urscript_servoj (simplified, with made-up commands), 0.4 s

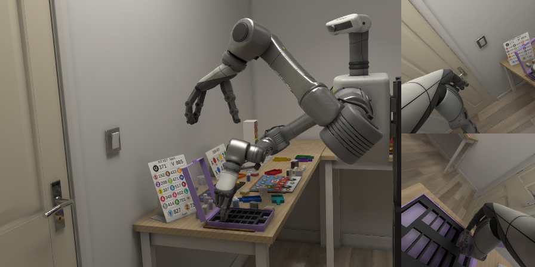R joints 55 21 -73 109 43 -67 4, 514 122 57, 22 -15 -96, 5 99 -14, 17, tips 15 27 134, 17 73 135, 7 48 68, -11 47 60. L joints -17 85 62 130 96 -96 32, 394 515 455, 0 0 -100, -100 0 0, 104, tips 9 10 133, 25 -112 135, 7 -113 135, -11 -113 131. Torso joints 750. Base. Camera -14 1653 609, 36 -92 -16, -93 -36 -6
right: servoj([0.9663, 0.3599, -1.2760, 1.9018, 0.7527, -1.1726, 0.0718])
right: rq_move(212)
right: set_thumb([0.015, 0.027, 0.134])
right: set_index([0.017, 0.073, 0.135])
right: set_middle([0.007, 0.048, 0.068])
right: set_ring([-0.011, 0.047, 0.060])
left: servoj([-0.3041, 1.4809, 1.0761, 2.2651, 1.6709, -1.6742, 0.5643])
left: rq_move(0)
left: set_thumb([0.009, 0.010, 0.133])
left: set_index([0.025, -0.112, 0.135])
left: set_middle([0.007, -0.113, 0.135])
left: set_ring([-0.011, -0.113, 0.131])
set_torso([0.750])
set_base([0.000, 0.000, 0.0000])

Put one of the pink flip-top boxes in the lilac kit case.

right: servoj([0.9604, 0.3500, -1.2829, 1.8927, 0.7408, -1.1682, 0.0738])
right: rq_move(249)
right: set_thumb([0.013, 0.039, 0.131])
right: set_index([0.018, 0.062, 0.132])
set_base([0.000, 0.000, 0.0002])
